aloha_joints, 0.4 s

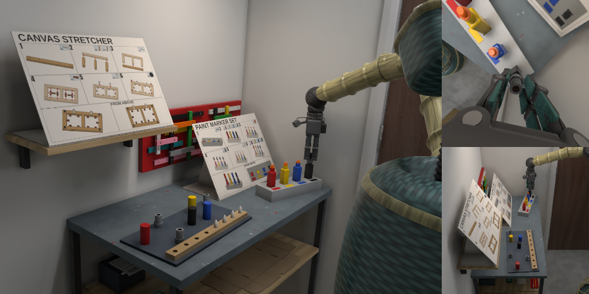R joints 149 36 -4 80 -31 -65 -43, 754 -627 946, -1 0 -100, 55 -84 0, 29. Torso joints 467. Base. Camera -167 715 1368, 71 -65 -25, -66 -75 5
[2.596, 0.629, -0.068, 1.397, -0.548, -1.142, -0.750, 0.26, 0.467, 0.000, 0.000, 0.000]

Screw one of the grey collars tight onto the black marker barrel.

[2.592, 0.603, -0.098, 1.396, -0.507, -1.129, -0.655, 0.00, 0.467, 0.000, 0.000, 0.000]
